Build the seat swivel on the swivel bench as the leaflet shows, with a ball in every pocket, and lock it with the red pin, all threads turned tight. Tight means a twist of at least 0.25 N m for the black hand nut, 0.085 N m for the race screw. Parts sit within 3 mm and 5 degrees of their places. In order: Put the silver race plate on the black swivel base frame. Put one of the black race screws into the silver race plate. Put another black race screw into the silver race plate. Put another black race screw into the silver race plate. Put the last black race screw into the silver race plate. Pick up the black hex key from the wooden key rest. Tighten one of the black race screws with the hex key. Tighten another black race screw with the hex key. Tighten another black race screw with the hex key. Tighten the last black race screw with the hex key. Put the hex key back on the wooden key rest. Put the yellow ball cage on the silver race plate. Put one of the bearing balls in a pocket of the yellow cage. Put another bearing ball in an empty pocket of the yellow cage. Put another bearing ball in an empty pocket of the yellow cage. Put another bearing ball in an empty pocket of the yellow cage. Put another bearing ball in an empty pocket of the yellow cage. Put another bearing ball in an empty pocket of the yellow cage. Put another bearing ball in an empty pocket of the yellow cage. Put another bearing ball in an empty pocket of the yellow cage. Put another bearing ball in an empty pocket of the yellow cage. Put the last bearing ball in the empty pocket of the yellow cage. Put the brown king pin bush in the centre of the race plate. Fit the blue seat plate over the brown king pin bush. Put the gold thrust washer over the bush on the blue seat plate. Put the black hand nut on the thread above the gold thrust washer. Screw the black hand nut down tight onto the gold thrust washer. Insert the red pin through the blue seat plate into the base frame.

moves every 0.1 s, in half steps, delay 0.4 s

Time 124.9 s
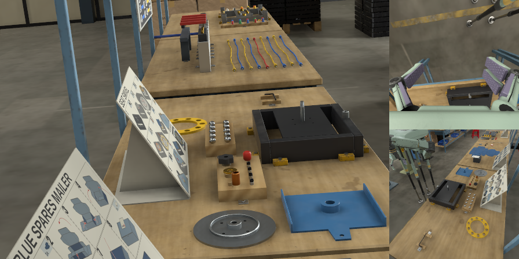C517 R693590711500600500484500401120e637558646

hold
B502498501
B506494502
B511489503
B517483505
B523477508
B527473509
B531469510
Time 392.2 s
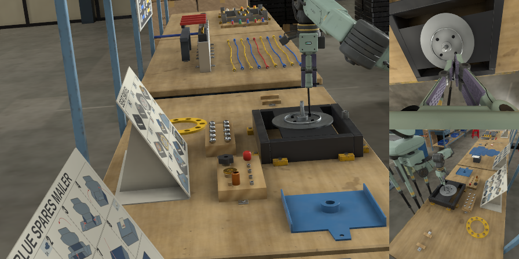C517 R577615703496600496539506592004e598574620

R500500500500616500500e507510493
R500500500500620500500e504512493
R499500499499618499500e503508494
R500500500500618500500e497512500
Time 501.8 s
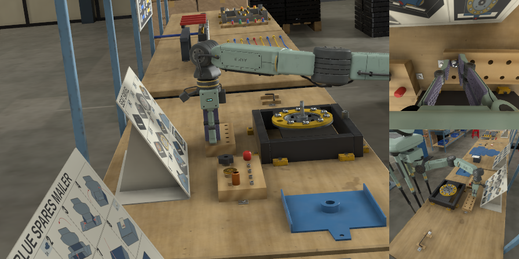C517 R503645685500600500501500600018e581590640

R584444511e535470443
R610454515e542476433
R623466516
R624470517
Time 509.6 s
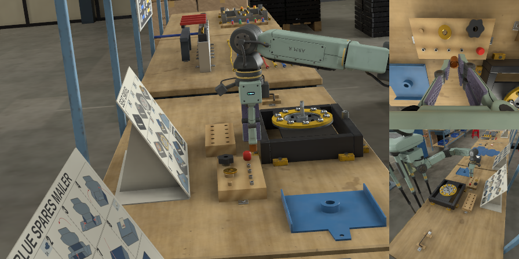C517 R533626636499600499501501600018e614582601

R567470611
R569470612
R569470612
R566472610
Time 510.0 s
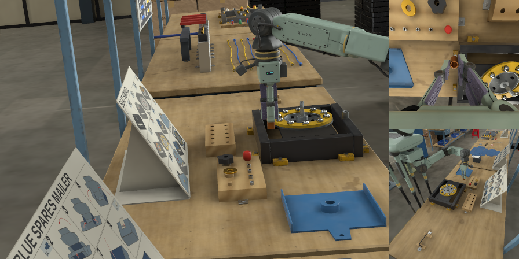C517 R546620657499600499501501600018e615577603

R564478605
R558488594
R536510559
R514526526
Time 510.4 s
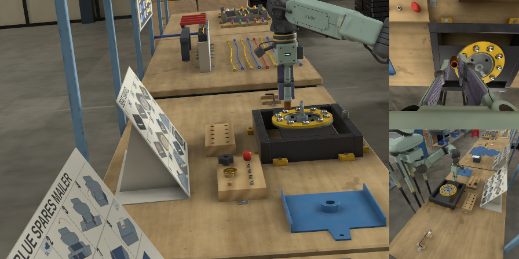C517 R560614680499600499501501600018e611569609

R502520507
hold
hold
hold
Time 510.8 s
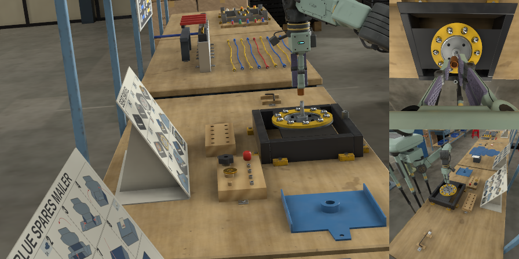C517 R571614697500600499501501600018e607566615

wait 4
R500502497
R500504497
R501506499
R500508500
R500508500
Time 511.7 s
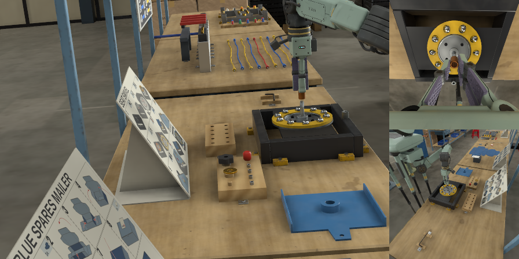C517 R571615697500600500501500600018e606566615

R500508500e496510499
R500506500
R500500500
hold
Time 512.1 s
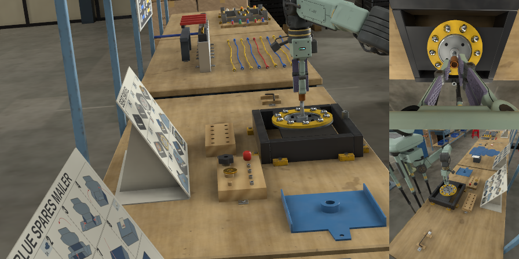C517 R571617697500600500501500600018e606567615

hold
hold
hold
hold
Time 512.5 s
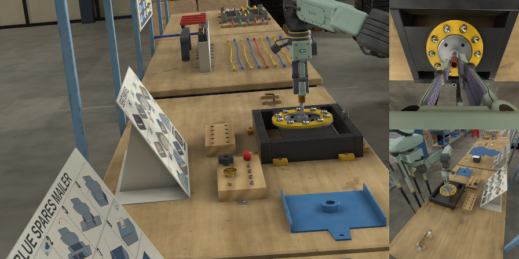C517 R571618697500600500501500600018e606568615

hold
R500500500
hold
R500502500
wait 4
R499498501
hold
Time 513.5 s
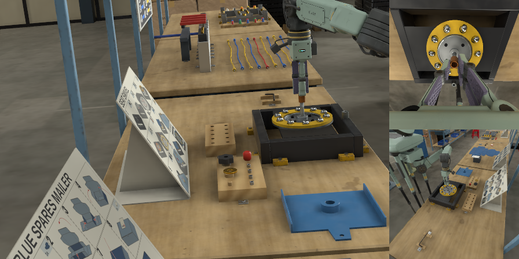C517 R571618697500600500501500600018e606568615

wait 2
R500500497
hold
R503500500
hold
R500502500
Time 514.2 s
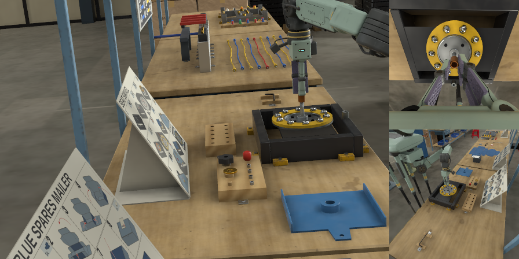C517 R570618697500600500501500600018e606568615

R500504500
R500506500
R500506500
R500506500
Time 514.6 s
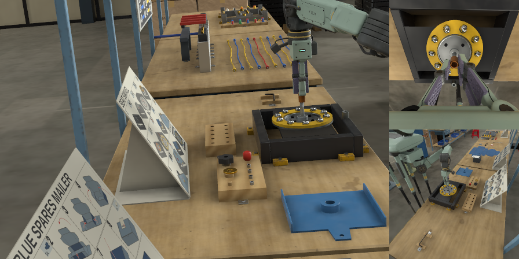C517 R571618697500600500501500600018e606568615

R500506500
R500506500
R500506500
R500506500
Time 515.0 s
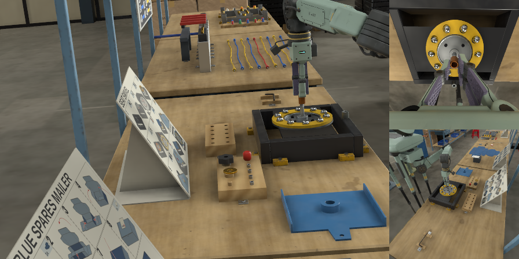C517 R570619697500600500501500600018e606568614

R500506500
R500506500
R500506500
R500506500
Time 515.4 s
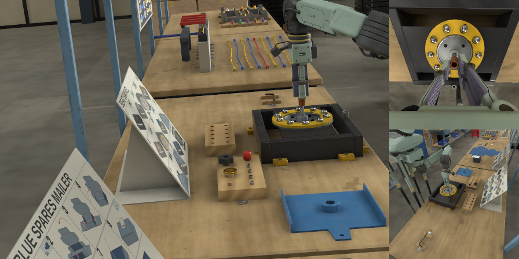C517 R570620697500600500501500600018e606569614

R500506500
R500506500
R500504500
hold
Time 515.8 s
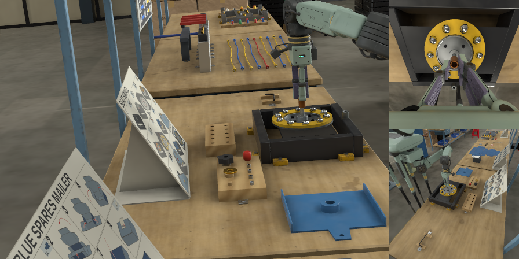C517 R570622697500600500501500600018e605569614

hold
R500504500
R500510500
R500518500
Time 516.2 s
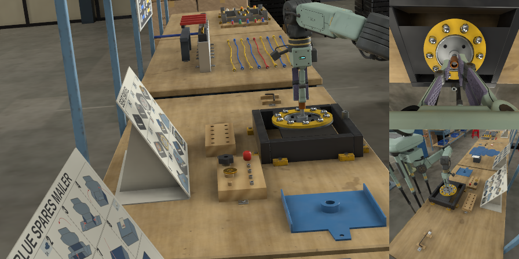C517 R570623697500600500501500600018e605570614

R500522500
R501520501
R500514500
hold
R500502500500500500512
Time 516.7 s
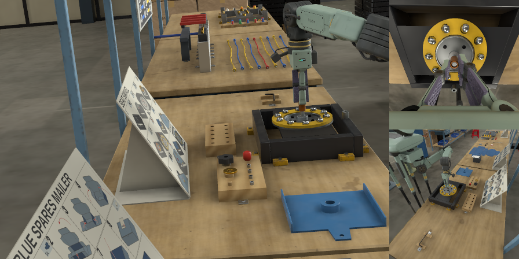C517 R570626697500600500501500600018e605571614

hold
hold
hold
R500496500
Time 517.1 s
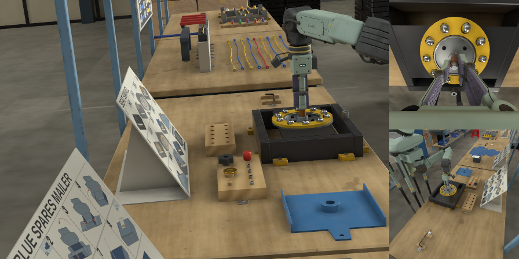C517 R570628697500600500501500600018e605572614

R500484500
R500466497
R498436485500506500500
R497422465500512500540
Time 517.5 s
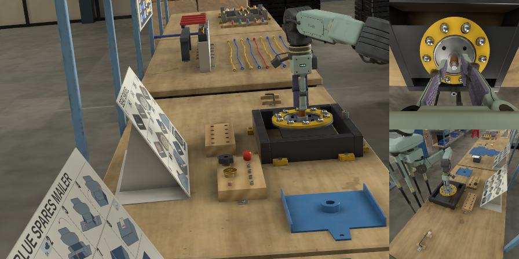C517 R570628697500600500501500600030e605572614

R492444425500526500540
R488482390500540500540
R484506373499546499540
R484512371499546499540e569534441
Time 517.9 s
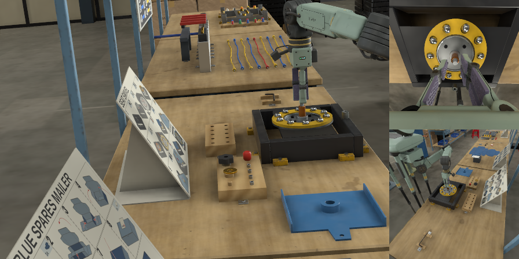C517 R570618695500600500504500600030e608568612

R484514373499546499540e578510452
R486514375500546500540e577508459
R486514372499546501540e576498469
R486514372497546500540e565502475
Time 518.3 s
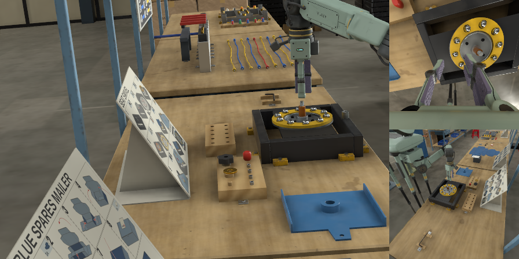C517 R567615668500600501536499593058e621577599

R486512372497546500536e556498483
R485514376500546500500e546504485
R484514371499546501500e537516485
R485514376499544501500e531502493
